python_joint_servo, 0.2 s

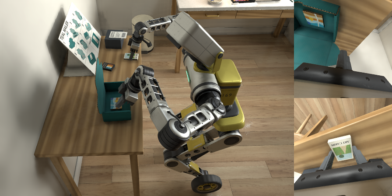R joints 111 93 -107 119 81 -79 35, 388 -418 17, 31 -3 -95, 14 99 1, 57. L joints 122 43 -95 121 85 -86 79, 445 141 172, 57 2 -82, -3 100 0, 0. Torso joints 204. Base. Camera 357 860 985, -4 -68 -73, -100 6 0
right.servo_j([1.939, 1.618, -1.866, 2.075, 1.418, -1.375, 0.608])
right.gripper.move(0.057)
left.servo_j([2.136, 0.758, -1.661, 2.106, 1.485, -1.507, 1.378])
left.gripper.move(0.000)
torso.move(0.204)
base.move(0.000, 0.000, 0.000)

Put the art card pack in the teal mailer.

right.servo_j([1.983, 1.600, -1.785, 2.061, 1.483, -1.481, 0.590])
right.gripper.move(0.049)
left.servo_j([2.117, 0.835, -1.633, 2.123, 1.502, -1.448, 1.200])
